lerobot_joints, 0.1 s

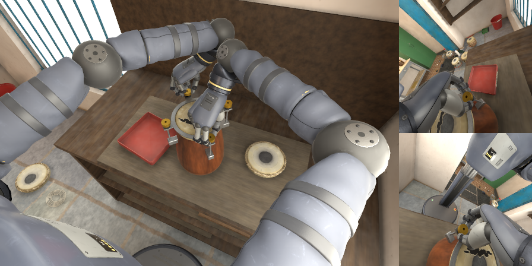R joints 93 21 -95 78 128 -98 -107, 469 -64 294, 1 0 -100, -97 25 0, 19, tips 17 30 125, 24 65 125, 6 62 125, -10 42 56, -22 42 51. L joints 98 -10 -119 30 105 -116 155, 611 80 295, 0 0 -100, 52 -86 0, 19, tips 16 -29 125, 24 -62 125, 7 -64 125, -10 -43 56, -22 -42 51. Torso joints 750. Base. Camera 143 -209 789, 53 29 -80, 43 -90 -4
{"right_j1.pos": 93.0, "right_j2.pos": 21.0, "right_j3.pos": -94.6, "right_j4.pos": 78.0, "right_j5.pos": 128.4, "right_j6.pos": -98.4, "right_j7.pos": -106.8, "right_grip.pos": 20, "right_thumb_x.pos": 16.6, "right_thumb_y.pos": 29.7, "right_thumb_z.pos": 124.6, "right_index_x.pos": 23.9, "right_index_y.pos": 65.1, "right_index_z.pos": 124.9, "right_middle_x.pos": 5.8, "right_middle_y.pos": 62.2, "right_middle_z.pos": 124.8, "right_ring_x.pos": -10.0, "right_ring_y.pos": 42.3, "right_ring_z.pos": 56.0, "right_little_x.pos": -22.0, "right_little_y.pos": 42.2, "right_little_z.pos": 51.0, "left_j1.pos": 97.8, "left_j2.pos": -9.7, "left_j3.pos": -119.0, "left_j4.pos": 30.5, "left_j5.pos": 105.4, "left_j6.pos": -115.7, "left_j7.pos": 154.8, "left_grip.pos": 20, "left_thumb_x.pos": 15.8, "left_thumb_y.pos": -29.4, "left_thumb_z.pos": 124.6, "left_index_x.pos": 24.0, "left_index_y.pos": -62.4, "left_index_z.pos": 125.2, "left_middle_x.pos": 6.8, "left_middle_y.pos": -64.4, "left_middle_z.pos": 125.2, "left_ring_x.pos": -10.2, "left_ring_y.pos": -42.8, "left_ring_z.pos": 55.6, "left_little_x.pos": -21.8, "left_little_y.pos": -41.6, "left_little_z.pos": 50.5, "t1.pos": 749.8, "forward.pos": 0.0, "left.pos": 0.0, "turn_left.pos": 0.0}

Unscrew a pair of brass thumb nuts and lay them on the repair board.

{"right_j1.pos": 93.0, "right_j2.pos": 21.1, "right_j3.pos": -94.5, "right_j4.pos": 78.6, "right_j5.pos": 128.5, "right_j6.pos": -98.3, "right_j7.pos": -106.2, "right_grip.pos": 4, "right_thumb_x.pos": 17.2, "right_thumb_y.pos": 47.6, "right_thumb_z.pos": 119.3, "right_index_x.pos": 22.7, "right_index_y.pos": 56.6, "right_index_z.pos": 122.4, "right_middle_x.pos": 6.5, "right_middle_y.pos": 57.1, "right_middle_z.pos": 122.8, "right_ring_x.pos": -10.0, "right_ring_y.pos": 43.1, "right_ring_z.pos": 55.2, "right_little_x.pos": -21.6, "right_little_y.pos": 42.2, "right_little_z.pos": 50.9, "left_j1.pos": 98.2, "left_j2.pos": -9.0, "left_j3.pos": -118.9, "left_j4.pos": 32.3, "left_j5.pos": 105.5, "left_j6.pos": -115.3, "left_j7.pos": 155.3, "left_grip.pos": 4, "left_thumb_x.pos": 16.2, "left_thumb_y.pos": -47.3, "left_thumb_z.pos": 119.5, "left_index_x.pos": 22.6, "left_index_y.pos": -55.8, "left_index_z.pos": 123.3, "left_middle_x.pos": 6.2, "left_middle_y.pos": -55.8, "left_middle_z.pos": 122.2, "left_ring_x.pos": -10.3, "left_ring_y.pos": -43.0, "left_ring_z.pos": 55.2, "left_little_x.pos": -21.4, "left_little_y.pos": -41.5, "left_little_z.pos": 50.6, "t1.pos": 749.8, "forward.pos": 0.0, "left.pos": 0.0, "turn_left.pos": 0.0}
